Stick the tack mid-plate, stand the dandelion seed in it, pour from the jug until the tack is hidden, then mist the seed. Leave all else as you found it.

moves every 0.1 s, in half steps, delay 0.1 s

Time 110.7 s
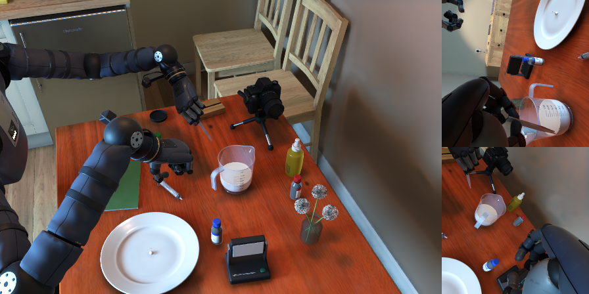C543 R472684422500600501575500566008t518530607i518564608m506543574r490540566l479539560e417670343 L484713504562578490505508600000t518463607i519449608m507456568r490459561l479460555e393699564

L489608534506520470500
L491600530505516472500
L494584520503510481500
L497564508503506492500
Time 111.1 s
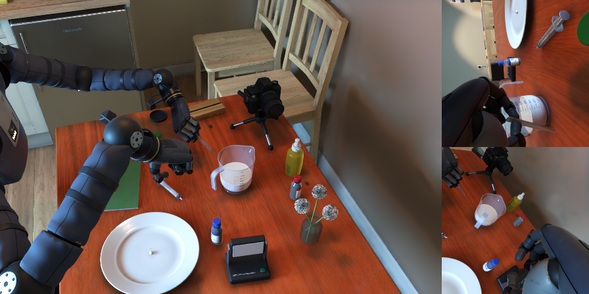C543 R472684422500600500575500566008t518530607i518564608m506543574r490540566l479539560e417670343 L483735511575564485519502598000t518463607i519449608m507456568r490459561l479460555e381712565

L496552502504502505500
L490544500504500515500e506498499
L484538502506500526500
L481532504508500534500
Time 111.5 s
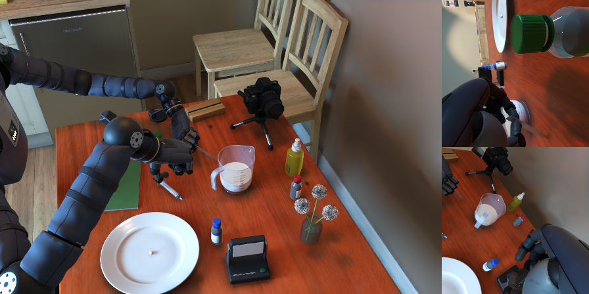C543 R472684422500600500575500566008t518530607i518564608m506543574r490540566l479539560e417670343 L481746511571569485520500598000t518463607i519449608m507456568r490459561l479460555e379715564

L481532504509500537500
L483534503509500537500
L487536501509500537500
L490534500508500534500
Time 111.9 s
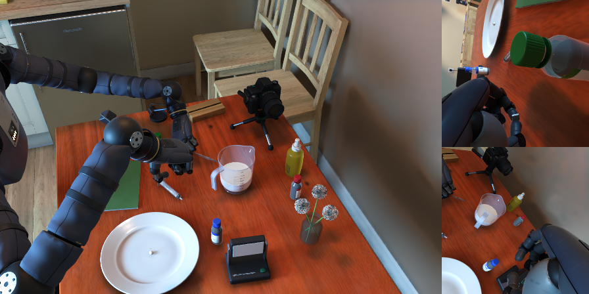C543 R472684422500600500575500566008t518530607i518564608m506543574r490540566l479539560e417670343 L476754512550586489520500598000t518463607i519449608m507456568r490459561l479460555e384712562

L493530500508500532500
L494524501506500526500
L497518501505500521500
L497514501503500514500
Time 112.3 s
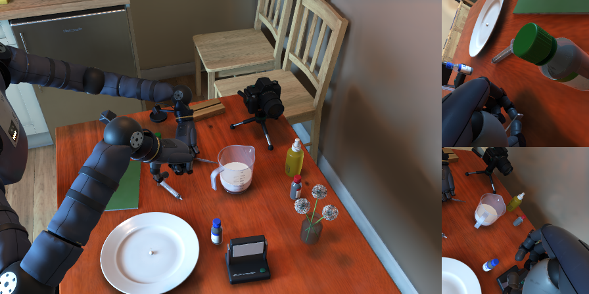C543 R472684422500600500575500566008t518530607i518564608m506543574r490540566l479539560e417670343 L474761512530595494520500598000t518463607i519449608m507456568r490459561l479460555e392708557

L498508499502500508500
hold
hold
Li500502499
